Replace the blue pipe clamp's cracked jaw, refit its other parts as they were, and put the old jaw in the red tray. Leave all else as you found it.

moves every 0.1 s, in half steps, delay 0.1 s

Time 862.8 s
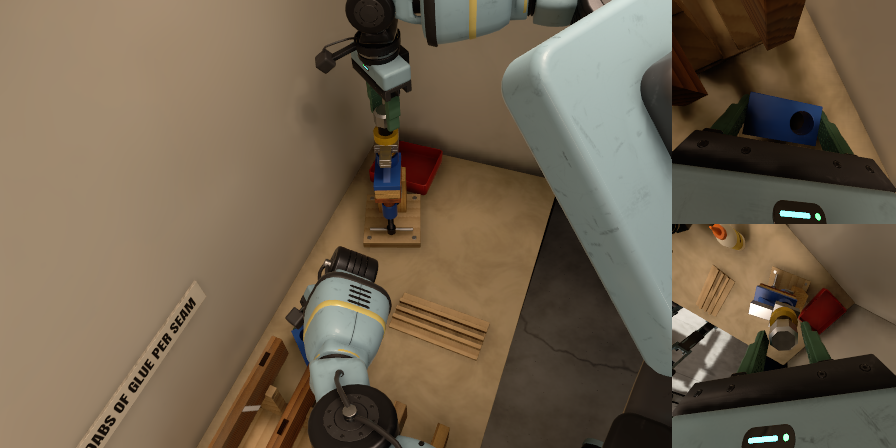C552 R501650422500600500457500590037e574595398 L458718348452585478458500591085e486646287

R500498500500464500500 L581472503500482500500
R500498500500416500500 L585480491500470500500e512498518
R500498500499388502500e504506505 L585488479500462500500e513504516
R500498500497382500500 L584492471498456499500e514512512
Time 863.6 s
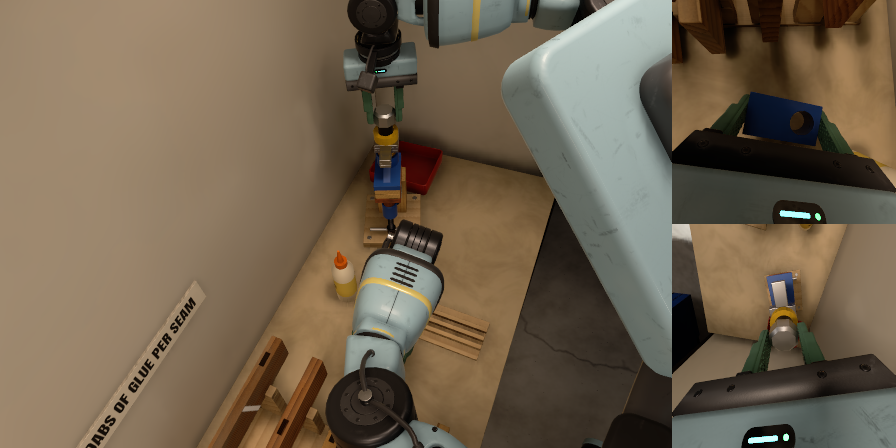C552 R501650422499600501400499492037e575597399 L489714343464585461426500567085e491649292

R501498498497382498500e499508502 L504526498500498500500
R501498498497382498500 L503528500
R500496500498382499500 L503520500
R500496500498382499500e499504502
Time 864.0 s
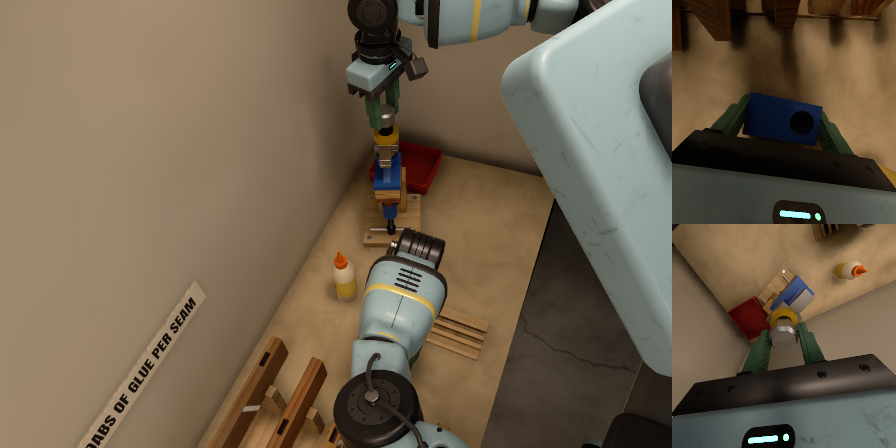C552 R501650422500600500453500412037e575601401 L490720342466585460424500565085e493652292

R500496500500382500500
R502496501498382499500
R502496501498384499500e497504500
R502496501498386499500
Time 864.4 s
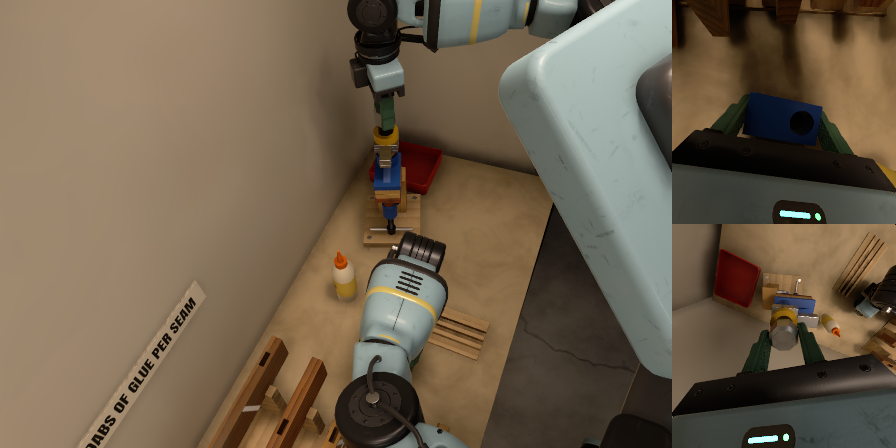C552 R501650422500600500540500408037e575602401 L490720342466585460424500565085e492653292

R502496501497388500500
R502496501497388500500e499504502
R502496501498388499500
R502496501498388499500
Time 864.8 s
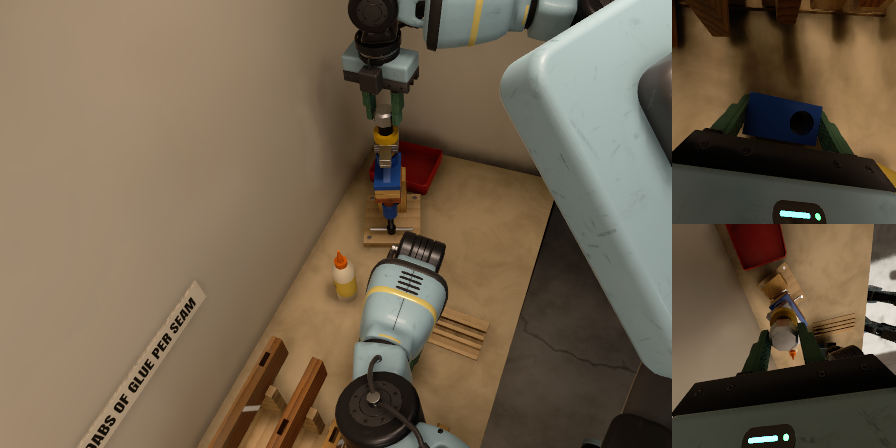C552 R501650422500600499592500460037e575603402 L490721342466585460424500565085e493653292

R502496501498388499500e494502498
R500496503501386498500
R499496502501404498500
R499496502500452500500
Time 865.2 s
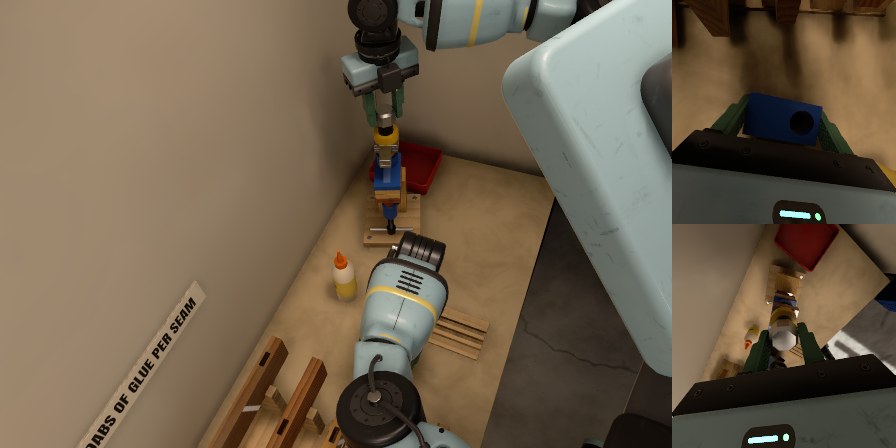C552 R501650422500600500585500552037e574605402 L490720342466585460424500565085e493652292

R499496502500488500500
hold
hold
R499496502500500500513 L499500502500500500525
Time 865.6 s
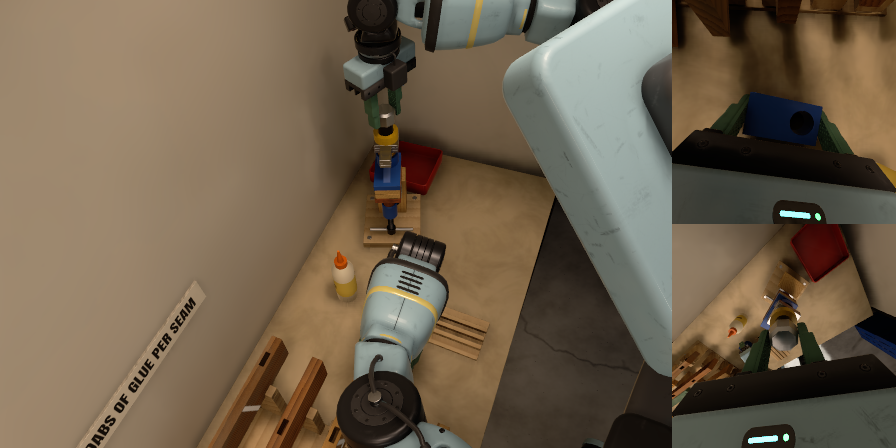C552 R501650422500600499578500562037e574605402 L490721342466585460424500565085e493652292

hold
L500500500
hold
R501502498501524498500
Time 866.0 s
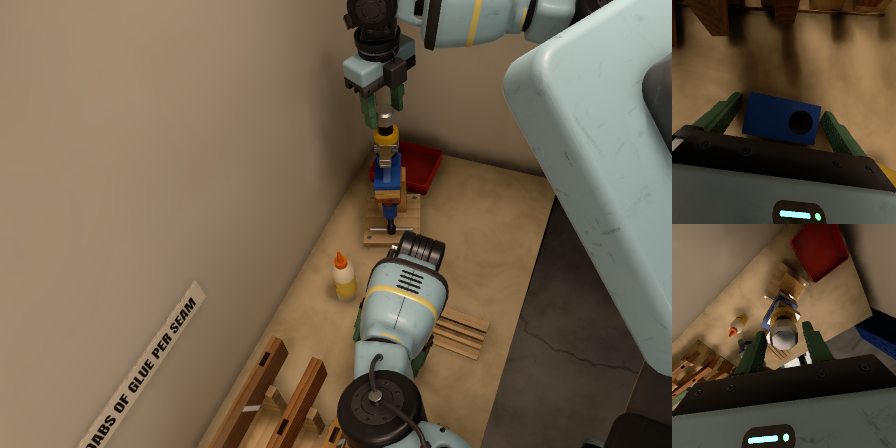C552 R501649422500600499578500563050e574605402 L490720342466585460424500565110e493652292

R501500498503570500500e498490499
R500500500502604501500 L504490505
R500500500502612501500 L512470514
R500498500500612500500e501490496 L517452524501504498500
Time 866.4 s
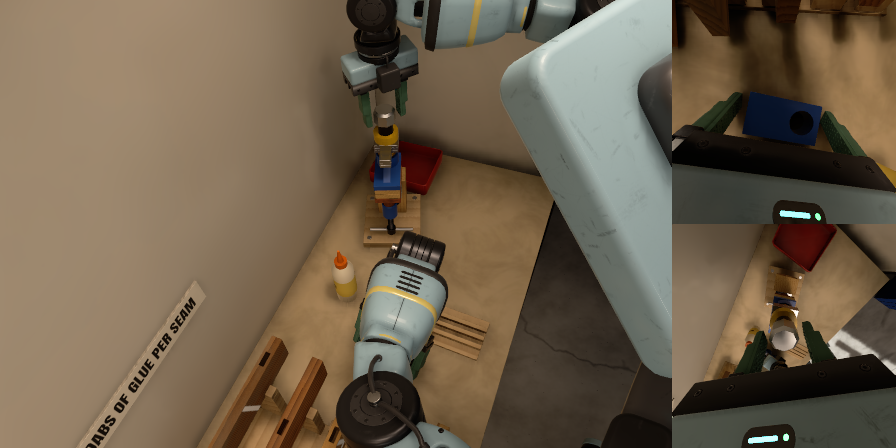C552 R501650422500600500598500521050e574604402 L491720343466585460424500565110e493653292

R500502500500612500500 L518448530502510497500
R500500500502612501500 L516450536507522493493
R501502498502610501500e502492501 L510460541514540488500
R500498500500612500500 L502466546519556484493
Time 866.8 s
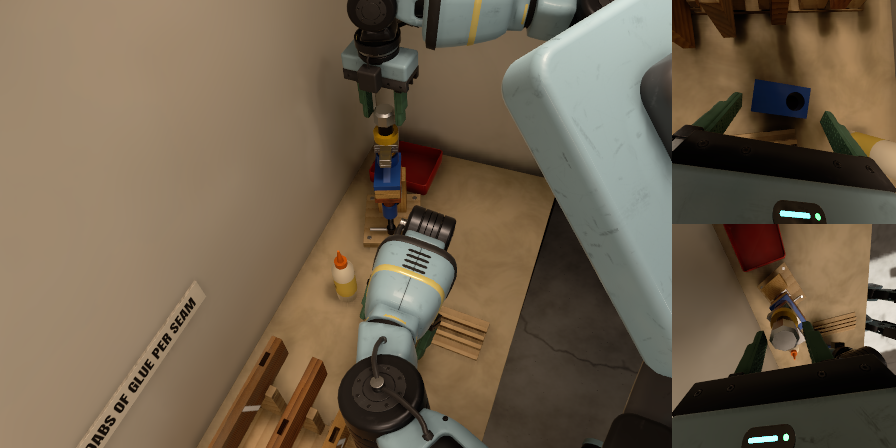C552 R501650422500600500580500440050e574603401 L495709349465587465430500571105e494647295

R498498499500614500500 L500470549523564484500e464468475
R498502499502616501500 L502472550524568487494e464472472
R500500500503618500500e502488497 L502470550524570490500e466478469
R502500501500618500500 L502468550525570496495e468484465
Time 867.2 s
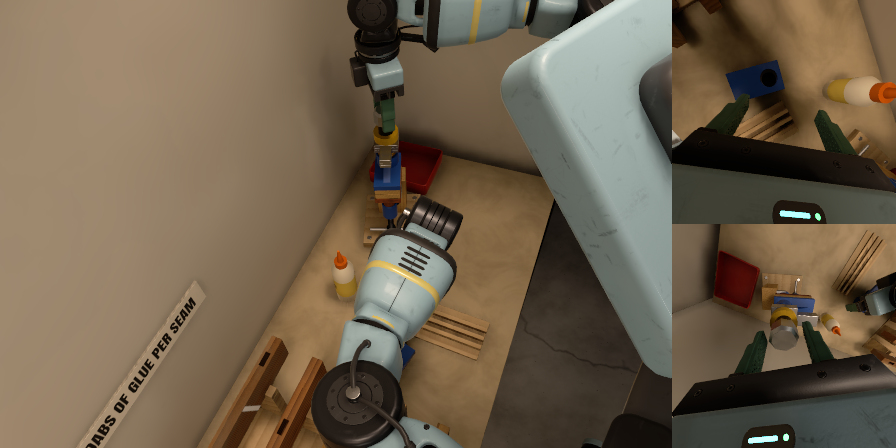C552 R501650422499600500494500400050e575600401 L495702361467594501477491597092e485639288

R500498500502618501500 L502466550526570501500e471484468
R500500500500618500500 L504466549528570505495e473488466
R500500500500616500500 L504466549529568511500e476492468
R502500501502618501500 L503466548530566516496e477494469
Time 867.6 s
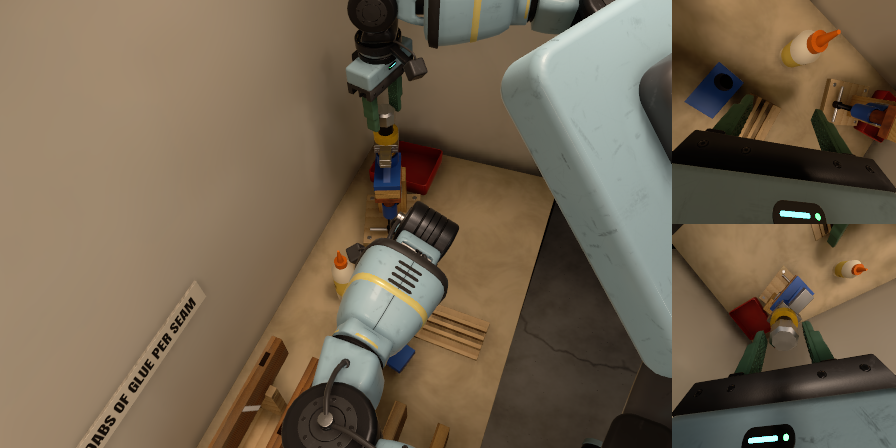C552 R501650422500600500418500442050e574598400 L496694372475590535530472591082e479637281

R502500501503618500500 L503464548531564522500e481496472
R500498500502618501500 L503460548533562526496e483496471
R500500500502618501500 L504462547535560530500e486498475
R500502500500618500500 L504464547536556532500
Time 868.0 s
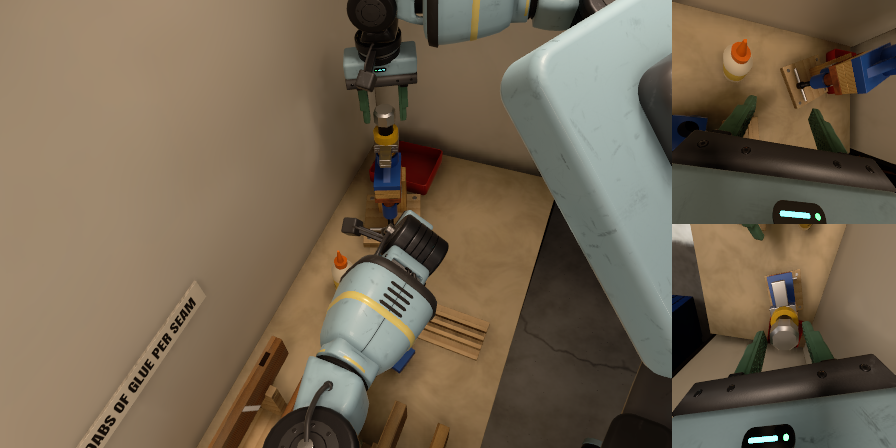C552 R501649422500600501404499528050e575596399 L497686383485575565573464558074e475636276

R500502500500618500500e493492493 L502462546538552536500
R500498500502606501476 L503458544540548540500
R500498500502562501500 L506460541542546542500
R500500500500508500500 L504464539540540540500
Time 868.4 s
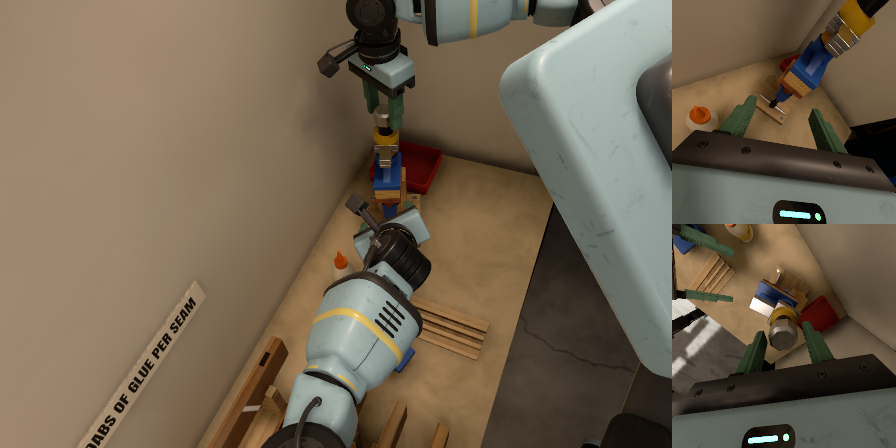C552 R501650422500600500454500589039e574595398 L498678393498550587597479514074e474638273

R500500500498448499500 L503482534533530530500
R500500500498402499500e500506503 L505500531521520519500
R500500500498386499500 L503520527510510510500
R500500500498382499500 L504528522
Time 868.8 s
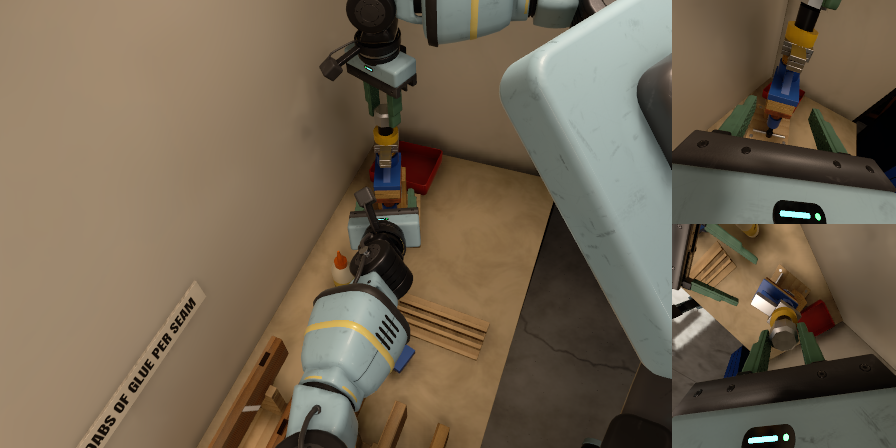C552 R501650422500600501419499558037e574596399 L499675400509532594600499491074e477644275

R500500500498382499500e501510506 L501520513
R500500500497382498500
R500498500498382499500e500506503
R500498500498382499500
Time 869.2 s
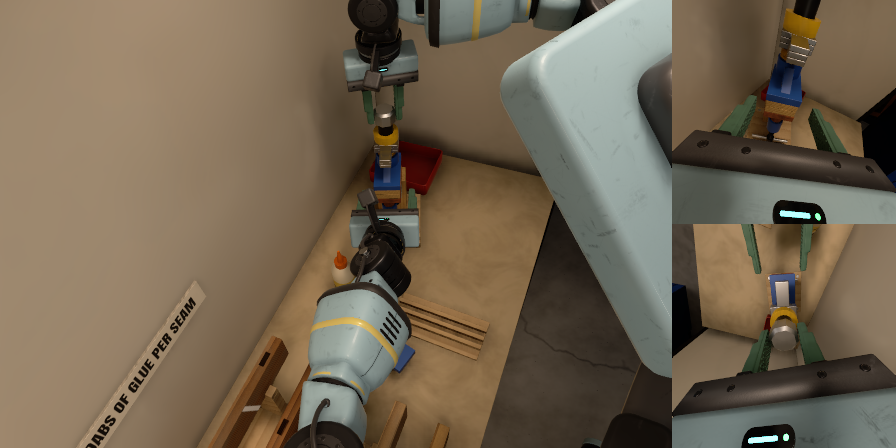C552 R501650422499600500404499473037e575598400 L499678403509531595600500490074e478647277

R500498500498382499500
R500498500498382499500e499508502
R500498500498382499500
R500498500498382499500
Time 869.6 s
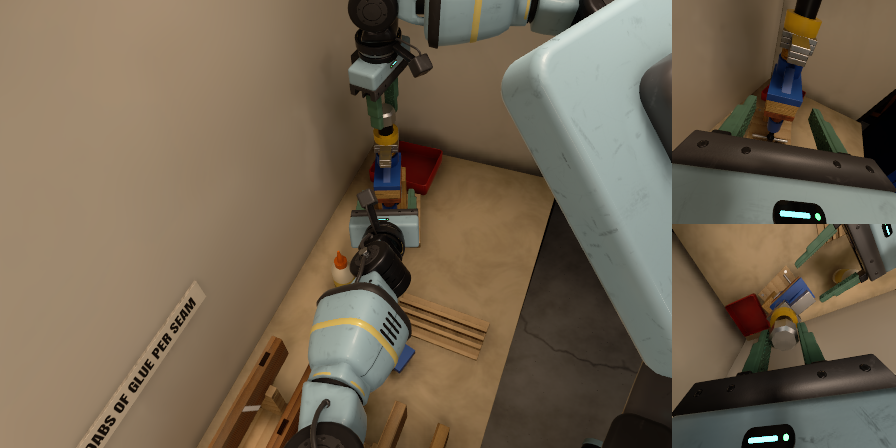C552 R501650422499600500452500413037e575600401 L499678403509531595600500491074e478646277

R500498500498384499500e500506500 L500502500
R500498500498384499500
R500498500498384499500
R500498500498388499500e500504500
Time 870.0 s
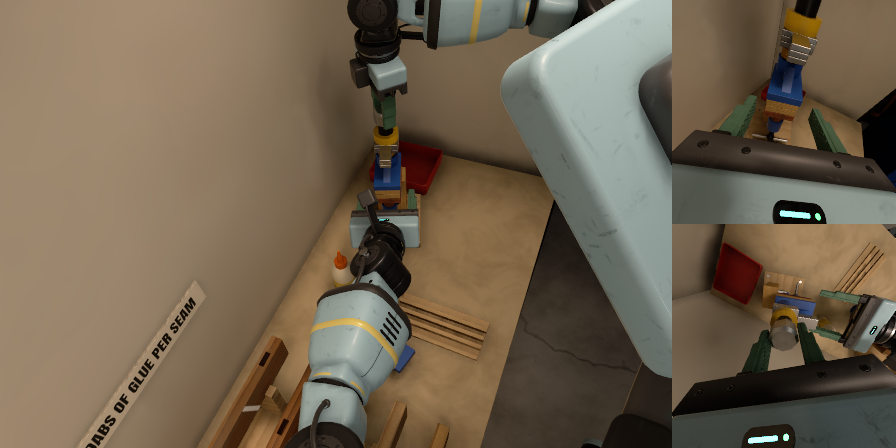C552 R501650422500600500548500412037e575602401 L499679403509531595600500491074e478647277

R500498500498388499500
R500498500498388499500e500504500
R500498500497386498500
R500496500497388498500
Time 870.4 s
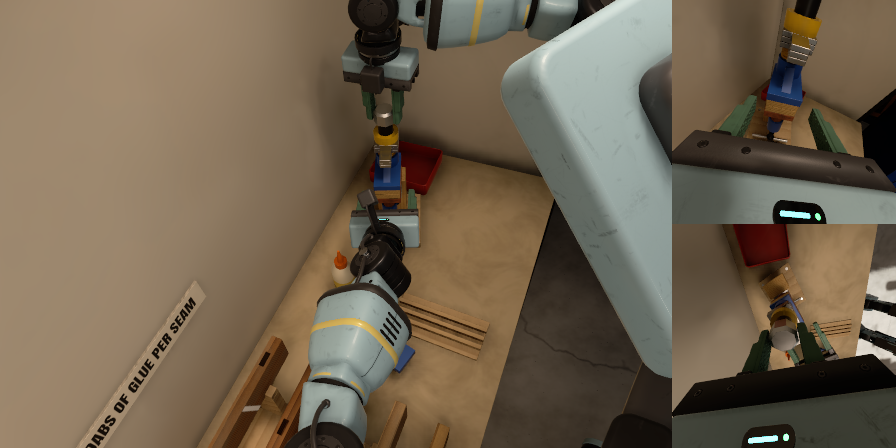C552 R501650422499600500595501468037e575603402 L499679403509531595600500491074e478647276

R500496500498388499500e494500498
R500496500500390500500
R500496500500422500500
R500496500501466498500
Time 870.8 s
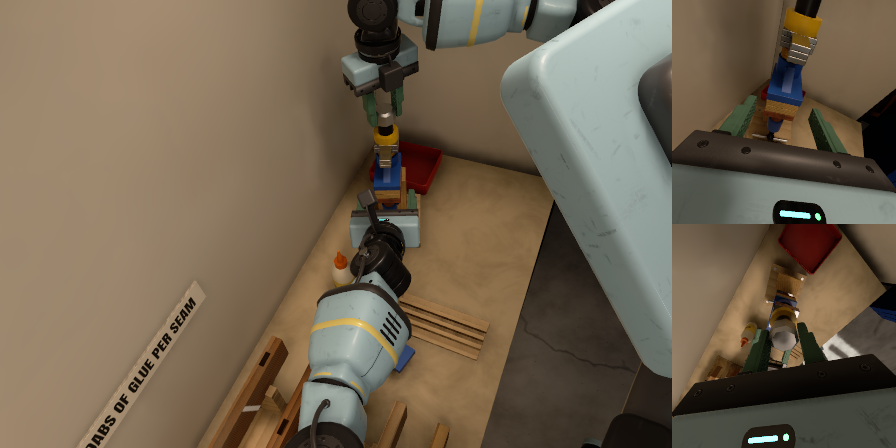C552 R501649422500600500586500550037e575604402 L499679403509531595600499491074e478647277

hold
hold
R500498500500500500513 L501502520513500499500
R500498500500508500500 L502506538526500498500
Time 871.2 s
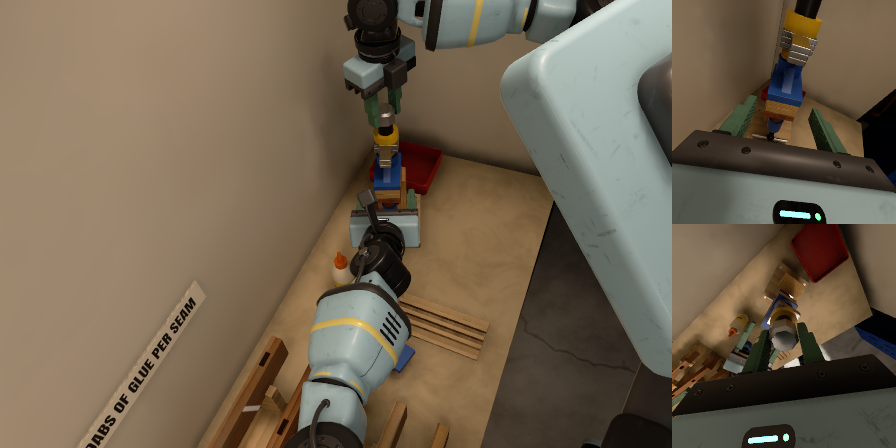C552 R501649422500600500578500563037e575605402 L499679403509531595600500491074e478647277

R502500501501550498500 L502512546528500498500
R500500500501594498500e499492494 L501510547530498499500
R500500500500612500500 L501510544527498500500
R500500500500614500500 L501510540521500498500
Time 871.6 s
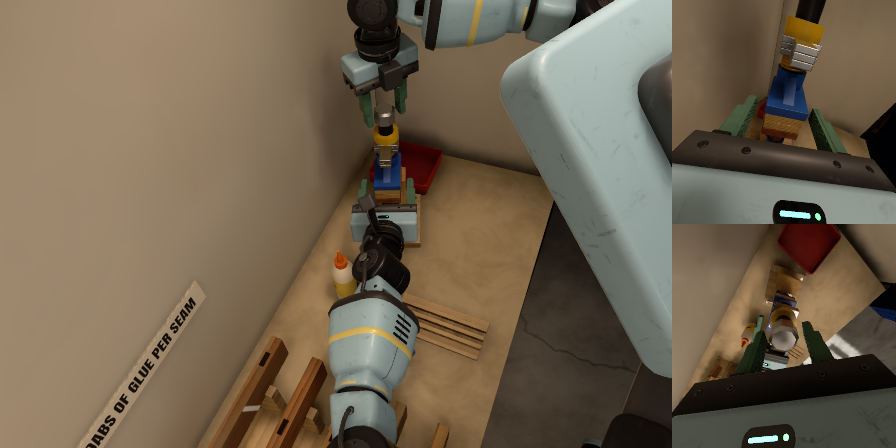C552 R501649422500600500598500519050e574603402 L500680414510509599600500490074e494668283

R500504500501612498500e501494496 L504508537514500498500
R500502500503612500500 L503504534
R500500500502612501500 L502500521
R500498500502612501500e500488497
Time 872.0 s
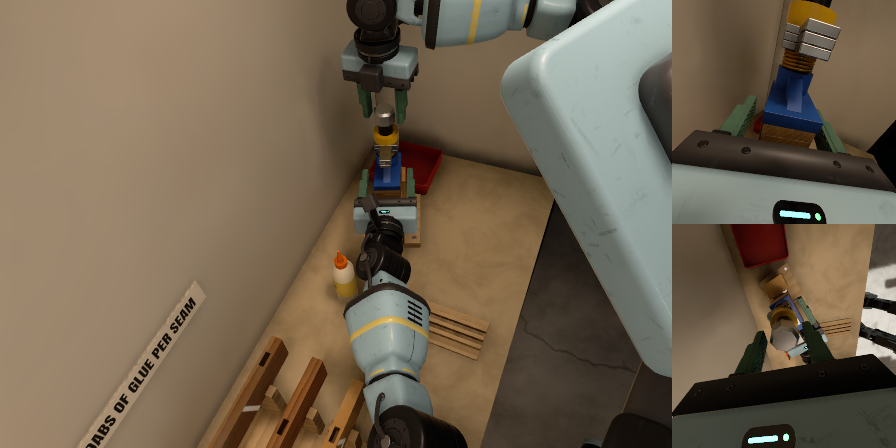C552 R501649422500600500585500447050e574603401 L500681421510500599599500490074e502670290

R500500500500614500500
R498500499500616500500 L500500500500500500460
R500502500500618500500e501494498
R500500500502618501500
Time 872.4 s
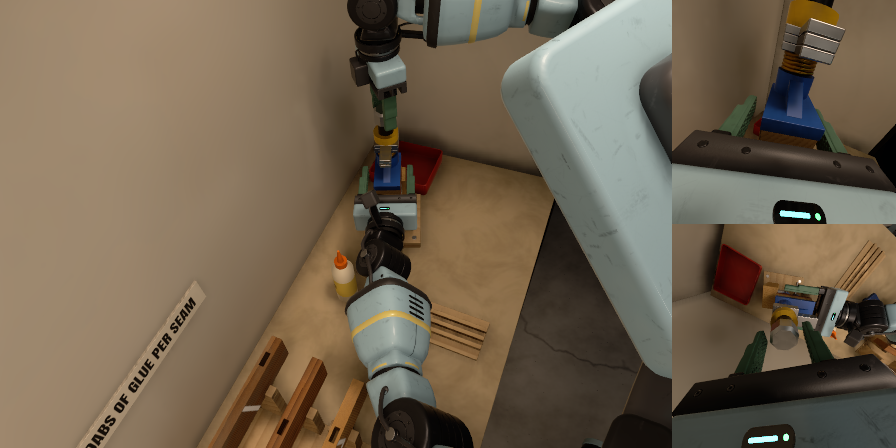C552 R501649422500600499515500401050e574601401 L500681422510500600600500490074e503669291

R501500498503616500500
R502500501501618498500e498492496
R500500500502618501500
R500500500502618501500e500488497 L498500499
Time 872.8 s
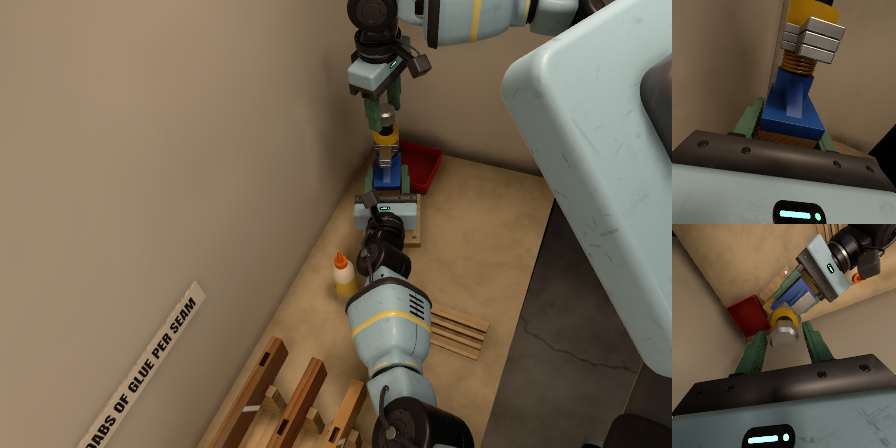C552 R501649422500600500432500427050e574600400 L501681422510500599599500490048e503669291

R502502501500618500500 Le500506497
R500498500502618501500e499488494
R500502500502616501500
R498496499502616501500e500484490
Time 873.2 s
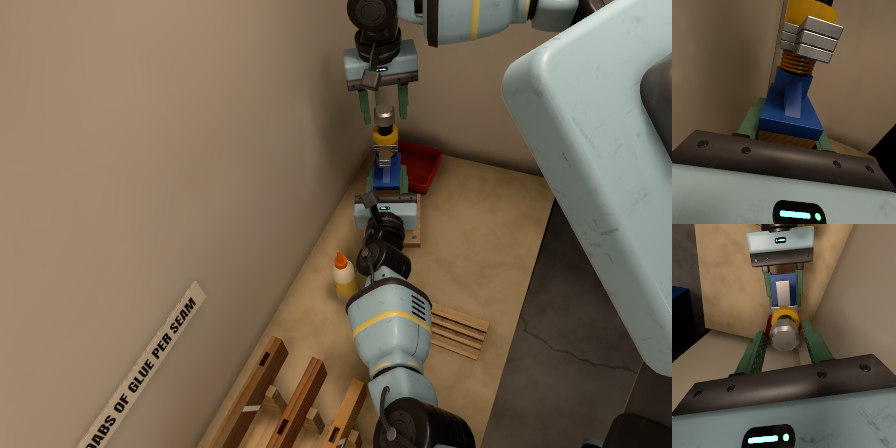C552 R501650422500600500400500508050e574598399 L501681422510500599599500490048e504669291

R500504500500618500500
R500500500502616501476
R500498500502584501500
R500500500500534500500
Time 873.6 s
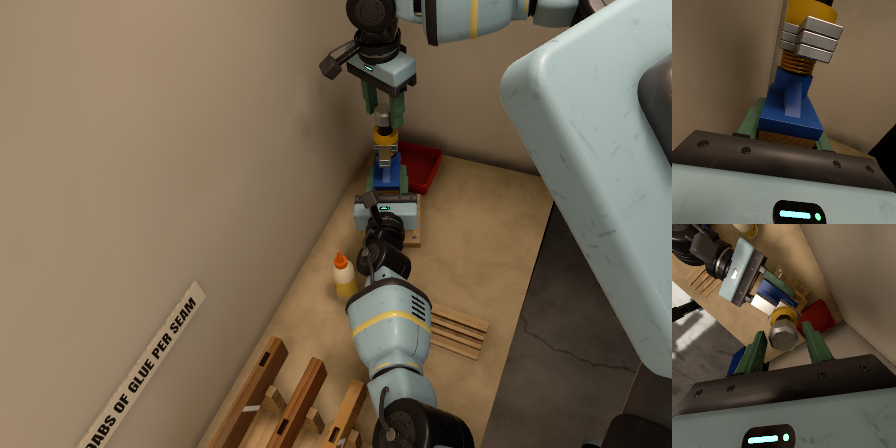C552 R501649422500600500450500587043e574595398 L500681422510500599599500490048e503669291

R500500500
hold
R500500500500464500500
R500500500498416499500e499506502
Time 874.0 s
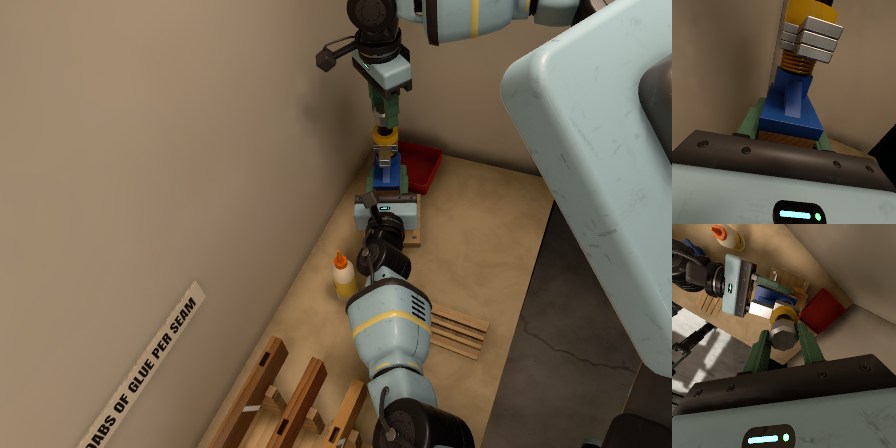C552 R501649422500600500457500590037e574595398 L500681422510500599599500490048e503669291

R500498500498390499500
R500498500498382499500e499508504
R500498500498382499500
R501498498498384499500
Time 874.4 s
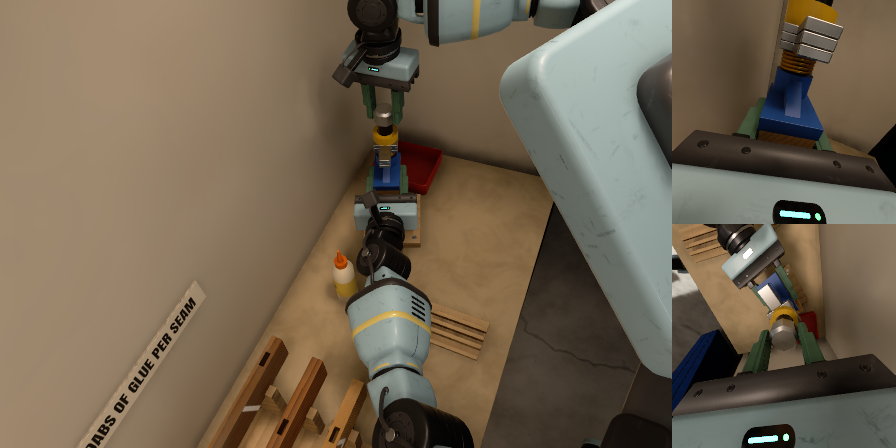C552 R501649422499600501403499526037e575597400 L500681422510500599599500490048e504669291

R501498498497382498500e502508501
R501498498498382496500
R501498498500382497500
R501498498500382497500e496508502
